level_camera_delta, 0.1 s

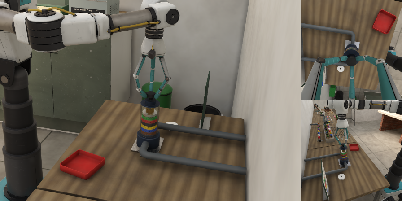R 28 534 1225, 0 100 0, -83 0 56, 28, tips 0 -22 199, 17 11 199, -16 10 199. Base. Camera 739, 2 41 91, 100 -5 0

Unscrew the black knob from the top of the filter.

R501499501500425499485t500515495i481484492m518487493 B500500500
